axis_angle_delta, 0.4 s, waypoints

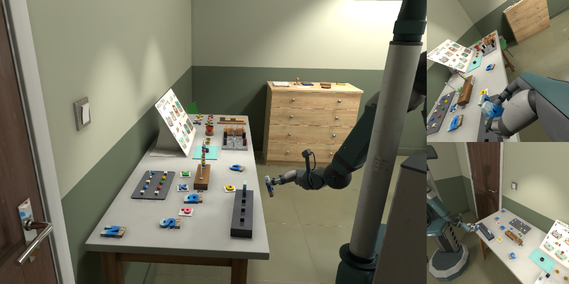R 92 534 135, -52 77 -38, 85 43 -30, 14, tips 15 27 124, 15 67 125, 6 44 63. Base. Camera -726 -16 635, 66 67 -35, 72 -70 2

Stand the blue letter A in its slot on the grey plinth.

position: -5.1 2.5 -1.0; rotation: 0.93 -0.09 0.35 15.4; gripper: 0.1; thumb: 0.1 0.8 -0.1; index: 0.1 -0.8 -0.1; middle: 0.0 0.1 0.0
base: 0.1 0.0 0.0
